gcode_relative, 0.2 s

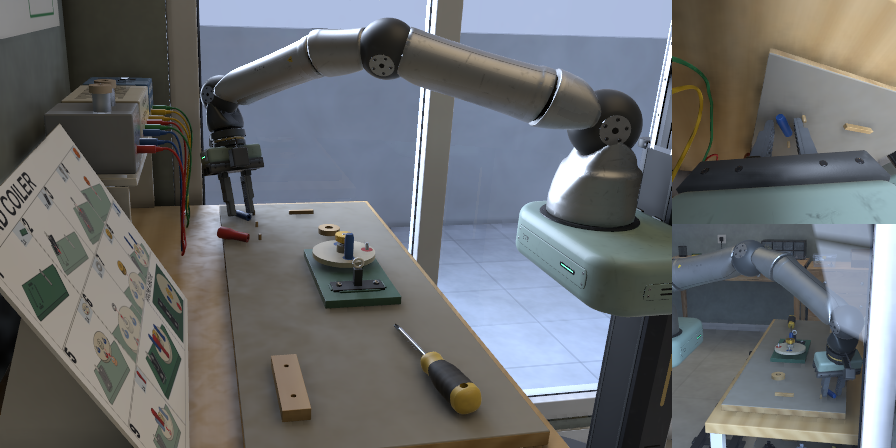R 627 -253 37, -13 35 -93, -93 -36 0, 28. Base. Camera 705 972 429, -20 -92 -32, -98 20 3

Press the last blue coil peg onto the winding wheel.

G91 G1 X0.8 Y-0.5 Z-1.5
